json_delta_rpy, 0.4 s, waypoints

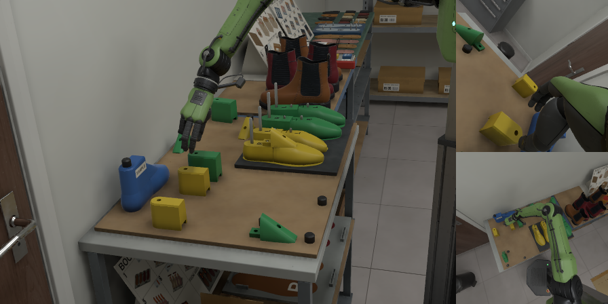R 418 -579 159, 11 -24 -96, 90 43 0, 54, tips 14 13 124, 24 82 125, 6 82 125, -10 40 66. Base. Camera 1332 476 746, -64 -65 -41, -69 72 -7

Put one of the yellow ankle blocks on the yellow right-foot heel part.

{"arm": {"position": {"x": 2.3, "y": -1.9, "z": -99.3}, "rotation": {"roll": 0.5, "pitch": -0.1, "yaw": 0.3}, "thumb": {"thumb_x": 0.3, "thumb_y": 0.1, "thumb_z": -0.1}, "index": {"index_x": 0.0, "index_y": 0.2, "index_z": 0.0}, "middle": {"middle_x": 0.0, "middle_y": 0.2, "middle_z": 0.0}, "ring": {"ring_x": 0.0, "ring_y": 0.0, "ring_z": 0.1}}}
